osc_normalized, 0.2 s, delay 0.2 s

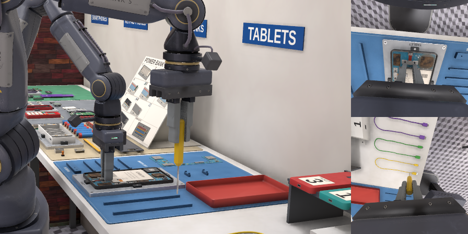R 348 -402 1074, 0 0 -100, -96 -27 0, 15. L 343 18 884, 0 0 -100, -1 100 0, 16. Base. Camera -86 -1355 1301, 40 90 -18, 92 -40 4

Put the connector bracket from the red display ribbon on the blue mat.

[0.000, 0.000, 0.000, 0.000, 0.000, 0.000, 1.00, 0.000, 0.002, 0.031, 0.000, 0.000, 0.000, 1.00, 0.000, 0.000, 0.000]
